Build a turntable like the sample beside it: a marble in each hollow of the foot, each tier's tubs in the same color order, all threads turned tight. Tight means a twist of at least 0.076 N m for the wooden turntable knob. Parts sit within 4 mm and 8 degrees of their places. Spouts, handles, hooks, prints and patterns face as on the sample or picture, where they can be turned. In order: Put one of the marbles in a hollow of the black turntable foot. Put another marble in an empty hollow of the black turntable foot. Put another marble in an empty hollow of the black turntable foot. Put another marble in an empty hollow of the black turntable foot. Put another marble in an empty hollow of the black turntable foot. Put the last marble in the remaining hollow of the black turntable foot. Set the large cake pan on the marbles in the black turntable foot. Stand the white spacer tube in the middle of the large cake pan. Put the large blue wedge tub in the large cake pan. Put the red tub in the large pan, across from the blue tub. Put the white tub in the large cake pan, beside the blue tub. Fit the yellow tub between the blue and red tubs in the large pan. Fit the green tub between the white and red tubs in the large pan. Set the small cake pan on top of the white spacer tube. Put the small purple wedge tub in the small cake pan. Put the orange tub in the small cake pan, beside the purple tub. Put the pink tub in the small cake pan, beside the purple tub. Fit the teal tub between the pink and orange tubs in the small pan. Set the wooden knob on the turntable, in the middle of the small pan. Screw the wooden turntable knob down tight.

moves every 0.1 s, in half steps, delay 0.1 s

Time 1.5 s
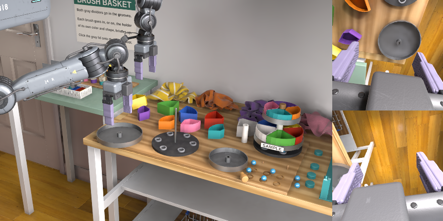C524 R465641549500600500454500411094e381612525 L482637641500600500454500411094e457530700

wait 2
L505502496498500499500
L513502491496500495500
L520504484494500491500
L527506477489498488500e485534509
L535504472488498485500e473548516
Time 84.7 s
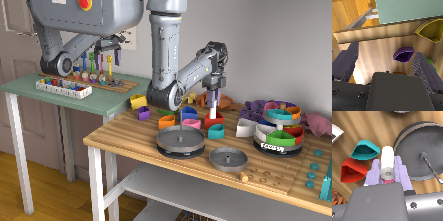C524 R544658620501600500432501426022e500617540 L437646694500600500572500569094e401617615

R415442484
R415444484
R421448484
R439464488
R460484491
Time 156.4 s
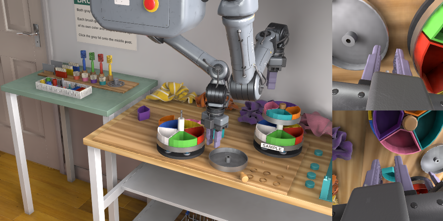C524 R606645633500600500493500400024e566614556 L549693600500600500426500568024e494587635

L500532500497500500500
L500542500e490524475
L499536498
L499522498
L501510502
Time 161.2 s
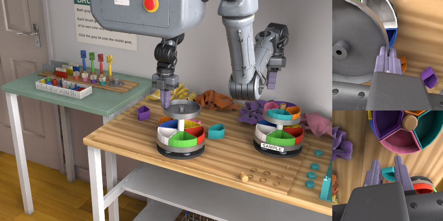C524 R606645633500600500493500400024e566615556 L502663623500600499411500546003e461562676

hold
L502504499
L500508500
L500510500
L500510500
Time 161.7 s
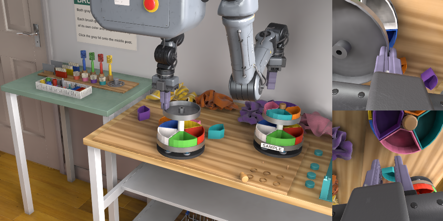C524 R606645633500600500493500400024e566615556 L502665623500600499411500546003e461563676

hold
hold
hold
L500510500
L500520500
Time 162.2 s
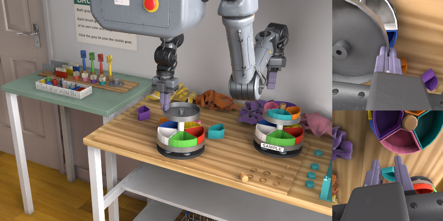C524 R606645633500600500493500400024e566615556 L502666623500600499411500546003e461563676

L500522500
L500518500500500500521
hold
hold
L500500500
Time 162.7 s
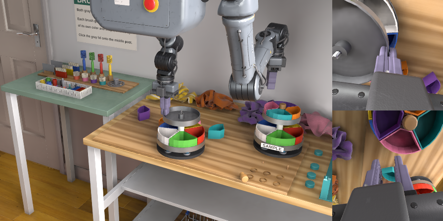C524 R606645633500600500493500400024e566615556 L502671623500600499411500546004e460566675

hold
hold
hold
hold
L500484500
L500466500500498500500
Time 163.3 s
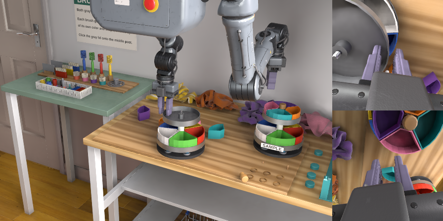C524 R606645633500600500493500400024e566615556 L502670623500600499411500546024e460566675

L499454506500494500500
L496452511500488500500
L491470518500480500500
L489494522500472500500
L489508524500466500500
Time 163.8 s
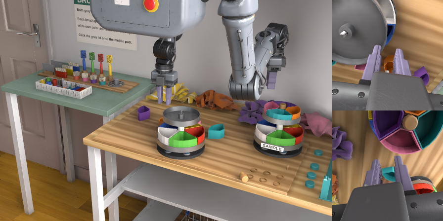C524 R606645633500600500493500400024e566615556 L501660626501600499406501535024e458560678

L490510526500464500500
L489512527500464500500e473498504
L487512528500464500500
L489512527500464500500
L487512526500464500500
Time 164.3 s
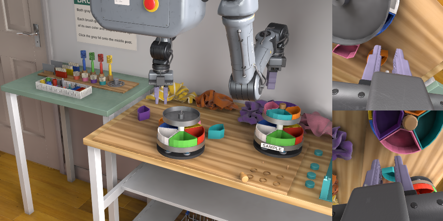C524 R606645633500600500493500400024e566614556 L497663634501600499400501501024e449561679

L489512527500464500500
L489512527500464500500
L489512527500464500500
L487512528500464500500
L487512528500464500500
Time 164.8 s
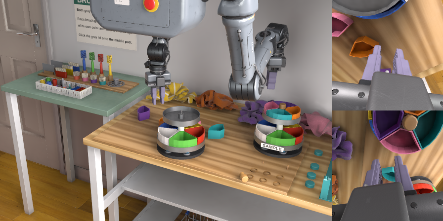C524 R606645633500600500493500400024e566614556 L494667642501600499407501463024e439563679

L487512526501464502500
L487512526501464502500
L489512527500464500500
L489512527500464500500e479500499
L489512527500464500500e482498499
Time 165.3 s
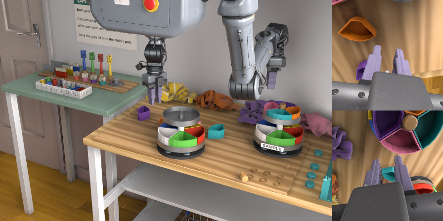C524 R606645633500600500493500400024e566614556 L491670649500600500424500436024e433564678

L489510527500464500500
L489512527500464500500
L489512527500464500500
L489510524500466500500
L491506515500480500500
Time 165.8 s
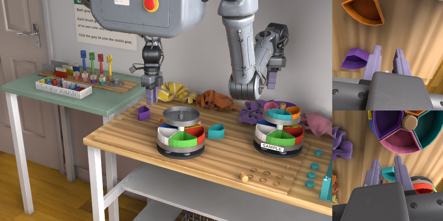C524 R606645633500600500493500400024e566615556 L487674657500600500453500412024e427565677

hold
L501500502
hold
L500500503500496500500
L496506511500484500500
L489510522500470500500
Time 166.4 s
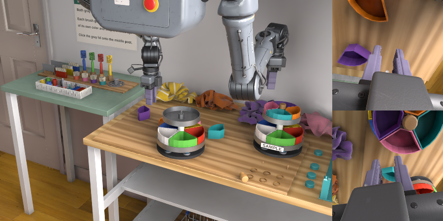C524 R606645633500600500493500400024e566615556 L487674658500600500456500410024e426565676

L487512526500464500500
L487512528500464500500
L489512527500464500500
L489512527500464500500e490500498
L487512526500464500500
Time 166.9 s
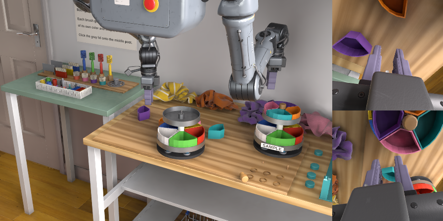C524 R606645633500600500493500400024e566615556 L484677665500600500487500401024e422567675

L487512528501464502500
L487512526500464500500
L490510526500464500500
L489512527500464500500
L489512527500464500500
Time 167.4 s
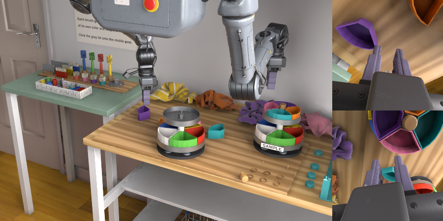C524 R606645633500600500493500400024e566614556 L480680672500600500523500403024e419568674

L487512528500464500500
L486512527500464500500
L489512527500464500500
L489512527500464500500e499502498
L489512527500464500500
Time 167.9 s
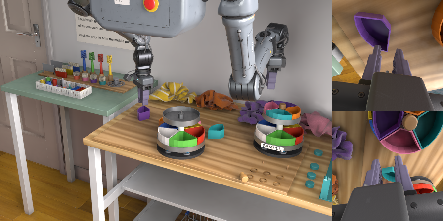C524 R606645633500600500493500400024e566614556 L477684681500600500558500418024e418570672

L489510527500464500500
L487512526500464500500
L489512527503464500500
L489512527501466502500
L489510524500468500500
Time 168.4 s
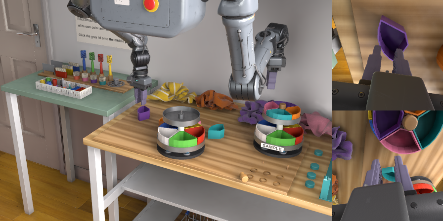C524 R606645633500600500493500400024e566614556 L473688688500600500582500443024e418573671

L492508519500476500500
L493506511500484500500
L498502504
hold
hold
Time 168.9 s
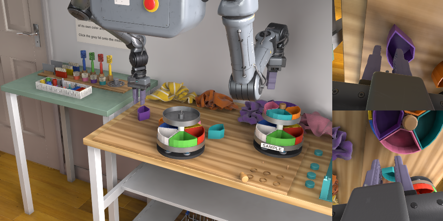C524 R606645633500600500493500400024e566614556 L471689692500600500591500458024e417574670

hold
L501508502
L501518502
L500532500502498499500
L500540500
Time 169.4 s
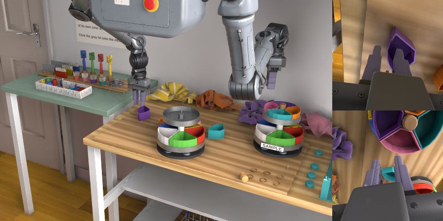C524 R606645633500600500493500400024e566614556 L472692692500600500591500458024e418575670

L500534500e519512498
L501520502
L501508502
hold
L500500500
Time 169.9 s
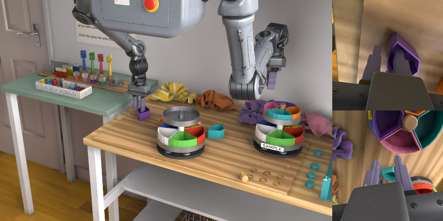C524 R606645633500600500493500400024e566614556 L472698692500600500591500458024e422578669

L500500503500500500476
hold
hold
hold
hold
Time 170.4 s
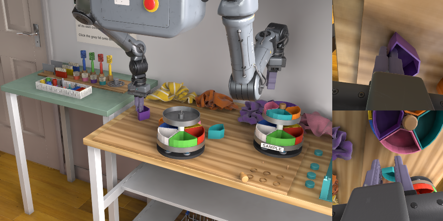C524 R606645633500600500493500400024e566614556 L472698692500600500591500458004e422578669

hold
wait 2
L502482499
L503466497500502500500
L516464495500510500500
L534470485500518500500
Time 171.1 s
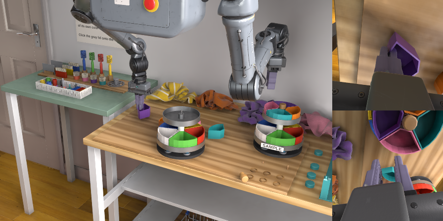C524 R606645633500600500493500400024e566614556 L472695692500600501591500458003e420576669

L555468479500528500500
L566466477498534501500
L571466473498538501500
L571466471500538500500e548488515
L567466472500538500500e551486515
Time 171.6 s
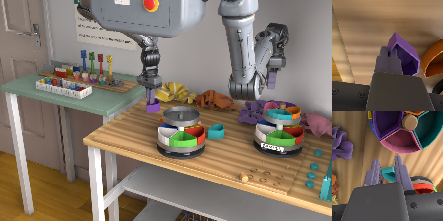C524 R606645633500600500493500400024e566614556 L487685687500600500576500435003e427574672

L567466472500538500500e550488511
L565466469500536500500e550490508
L561466464500536500500
L554466459498538501500
L548466454498538501500
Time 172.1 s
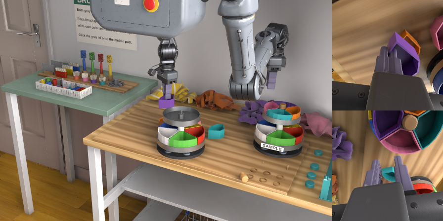C524 R606645633500600500493500400024e566614556 L505676678501600501548500412003e441570675

L544466449500538500500
L540468447500538500500
L536466443500536500500
L531466439500536500500e537484501
L524466434500538500500
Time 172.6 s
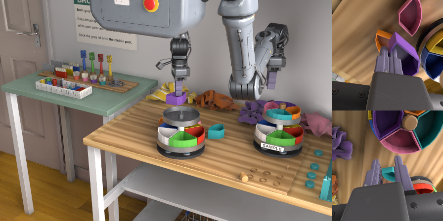C524 R606645633500600500493500400024e566614556 L517666663500600500513500401003e451567676

L522466431500538500500e541476503
L518466427498536501500e548468502
L518466427498536501500e554462500
L516466428500538500500e559458496
L515470429500536500500e561458492
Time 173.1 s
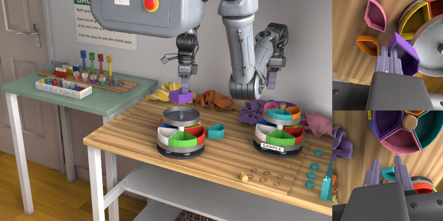C524 R606645633500600500493500400024e566614556 L523657644500600500477500403003e464560676

L512488439498530501500e554472487
L510508456498522501500e540492486
L506524475500512500500
L501532492
L499522498
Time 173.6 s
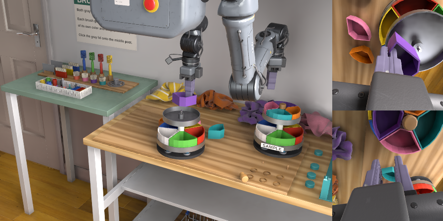C524 R606645633500600500493500400024e566615556 L526656630500600500453500412003e476555673

hold
hold
hold
L501508502500502500500
L501518502
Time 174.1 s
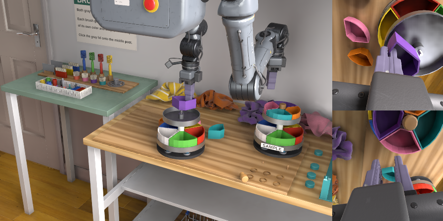C524 R606645633500600500493500400024e566615556 L526659630500600500453500412003e476557672

L500522500
L500522500
L500522500
L500520500500500500521
hold
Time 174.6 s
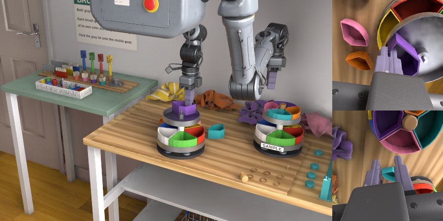C524 R606645633500600500493500400024e566615556 L526665630500600500452500412003e476561671

L502502499
hold
hold
hold
hold
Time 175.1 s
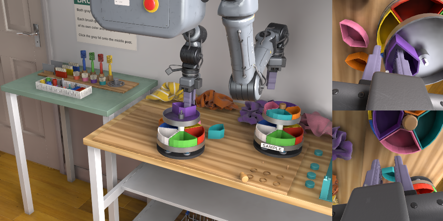C524 R606645633500600500493500400024e566615556 L526666629500600500452500412024e476561671

hold
L500486500
L498468501
L498446507500496500500
L495436509500492500500e493458516
L490454516500484500500
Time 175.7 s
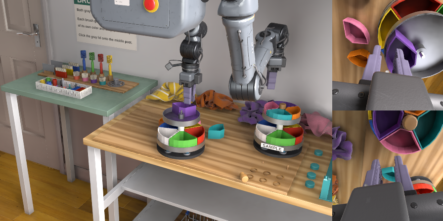C524 R606645633500600500493500400024e566614556 L526657630500600500454500411024e475555674

L483482524500476500500
L477510532498470501500
R500500500 L476530534498468501500
L475538536500466500500
L475540536500464500500
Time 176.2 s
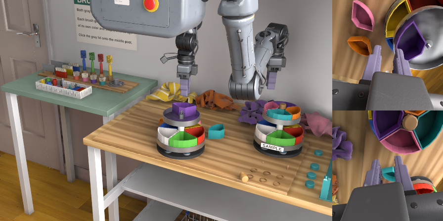C524 R606646633500600500493500400024e566614556 L520657638500600500478500402024e465557677

L475540536500466500500
L475540536502466499500
L475540536500464500500
L475540536500466500500
L475540536500466500500e472516500
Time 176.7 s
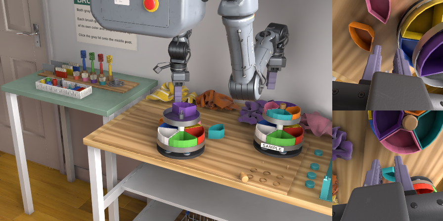C524 R606646633500600500493500400024e566614556 L513668648500600500513500401024e455563677

L475540536500464500500
L476540537500466500500
L475540536500466500500
L476540534502466499500
L475540536502466499500
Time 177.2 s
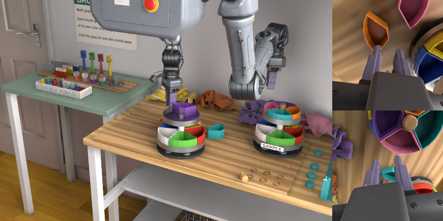C524 R606645633500600500493500400024e566615556 L506679658500600500545500411024e447569676

L476538534500466500500
L477534532500468500500
L483526524500476500500e491508495
L491516515500486500500
L497508505500494500500
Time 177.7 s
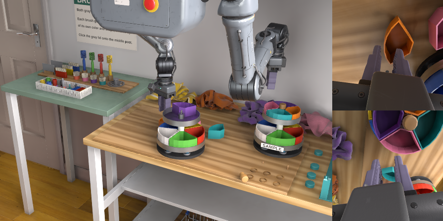C524 R606645633500600500493500400024e566614556 L501688666500600500567500426024e443572674

hold
L500500500
hold
hold
L500508500
L501518502
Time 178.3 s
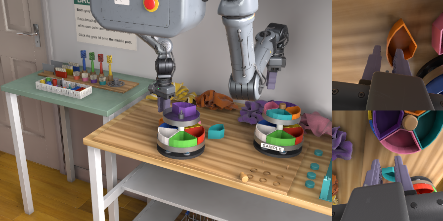C524 R606646633500600500493500400024e566614556 L500690667500600500569500427024e443573674

L500532500
L501538502502500499500
L500532500
L498520501
L500510500
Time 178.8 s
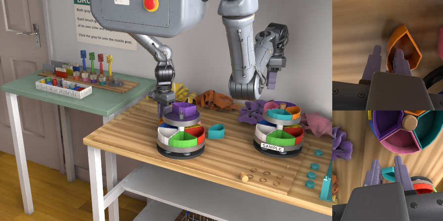C524 R606645633500600500493500400024e566614556 L500698667500600500569500427024e445577671

hold
hold
L500500500500500500476
hold
hold
hold
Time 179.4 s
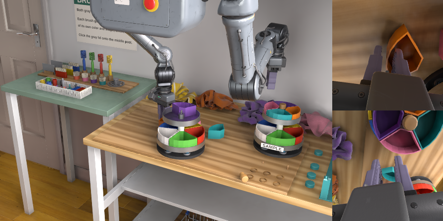C524 R606645633500600500493500400024e566614556 L500698667501600500569500427007e445578671

hold
hold
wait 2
L501484502
L503464500
L506446498500506500500e495468519
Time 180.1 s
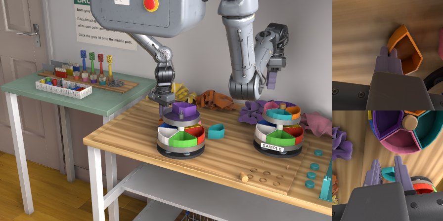C524 R606646633500600500493500400024e566614556 L501696667501600500569500427003e444576672

L514440492500514500500
L526452484500522500500
L536470478498530501500
L541480475498536501500
L542482476500536500500
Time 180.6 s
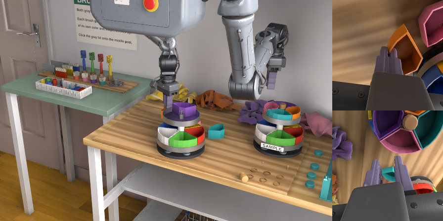C524 R606646633500600500493500400024e566614556 L506684664501600500556500417003e447570675

L542482476500536500500
L542482476500538500500e550486498
L541482475500538500500
L541482475500536500500
L541482475500536500500
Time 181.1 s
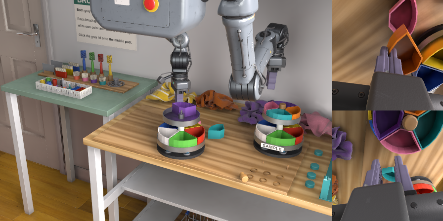C524 R606646633500600500493500400024e566614556 L518679657501600500523500403003e459567675

L542482476500536500500
L542482476500536500500
L541482475500536500500
L540480476500536500500e547480488
L538482474500536500500
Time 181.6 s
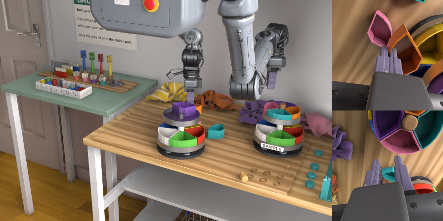C524 R606645633500600500493500400024e566614556 L531673649500600500484500401003e474562671

L540482473500536500500
L539482471500536500500
L537482473500538500500
L536482471500538500500
L533482468500536500500
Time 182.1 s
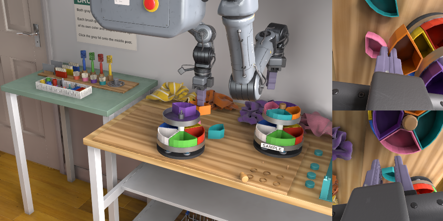C524 R606646633500600500493500400024e566614556 L540669642500600500453500412003e484559667

L532480466500536500500
L531480465500536500500e539476479
L528482465500536500500
L524482460500536500500
L521482460500536500500
